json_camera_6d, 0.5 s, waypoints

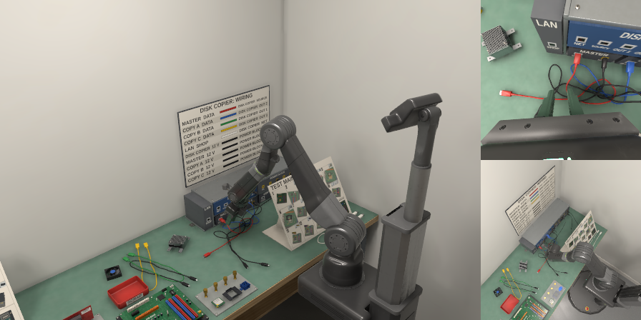R -44 272 1927, -29 73 62, 57 -39 72, 25. Base. Camera 1189, -4 -90 -44
{"arm": {"position": [-0.044, 0.272, 1.927], "rotation": [-0.770, -0.563, 0.301, 0.569, -0.390, 0.724], "gripper": 0.025}, "base": [0.000, 0.000, 0.000]}

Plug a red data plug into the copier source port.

{"arm": {"position": [-0.078, 0.292, 1.890], "rotation": [-0.941, -0.327, -0.091, 0.068, -0.443, 0.894], "gripper": 0.025}, "base": [0.000, 0.000, 0.000]}
